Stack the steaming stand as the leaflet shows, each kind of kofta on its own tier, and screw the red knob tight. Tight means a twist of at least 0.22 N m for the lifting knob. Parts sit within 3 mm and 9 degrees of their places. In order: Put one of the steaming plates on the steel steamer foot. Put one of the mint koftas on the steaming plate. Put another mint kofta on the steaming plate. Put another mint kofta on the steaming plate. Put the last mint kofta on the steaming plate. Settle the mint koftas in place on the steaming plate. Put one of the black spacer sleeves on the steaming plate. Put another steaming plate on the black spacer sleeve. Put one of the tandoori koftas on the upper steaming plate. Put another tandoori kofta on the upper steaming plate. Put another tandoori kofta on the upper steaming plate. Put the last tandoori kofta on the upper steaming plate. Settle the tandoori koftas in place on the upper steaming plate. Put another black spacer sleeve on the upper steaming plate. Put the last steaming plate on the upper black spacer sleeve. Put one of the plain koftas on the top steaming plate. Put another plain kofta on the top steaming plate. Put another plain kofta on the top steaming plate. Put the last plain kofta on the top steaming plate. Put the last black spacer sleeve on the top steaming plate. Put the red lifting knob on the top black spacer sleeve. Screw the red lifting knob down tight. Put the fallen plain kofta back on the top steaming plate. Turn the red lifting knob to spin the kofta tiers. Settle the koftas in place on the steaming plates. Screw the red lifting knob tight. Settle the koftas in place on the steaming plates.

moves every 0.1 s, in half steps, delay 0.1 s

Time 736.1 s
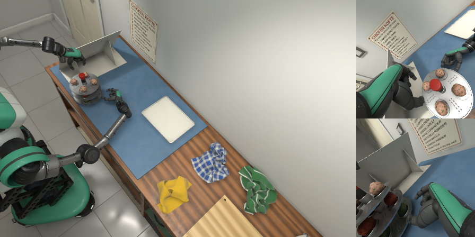C559 R422823481409531528529501596029t514516624i515577626m506543574r490540566l479539559e417810372 L387778494499600500421500439032t514486624i515420626m507457574r490459566l478461559e283742483

L513516510500534500500
L513522507501534499500
L513530507500534497500
L513540507499532499500
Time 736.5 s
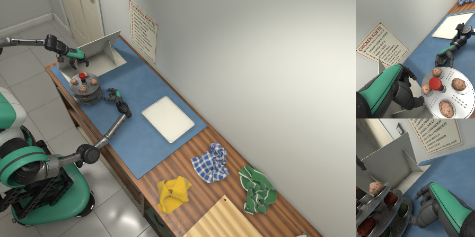C559 R422823481409531528529501596029t514516624i515577626m506543574r490540566l479539559e417810372 L390782496499600501409500460032t514486624i515420626m507457574r490459566l478461559e283746485

L511558506500526500500e501520507
L508572503500518500500e498522507
L503568500500510500500e497520506
L500550500
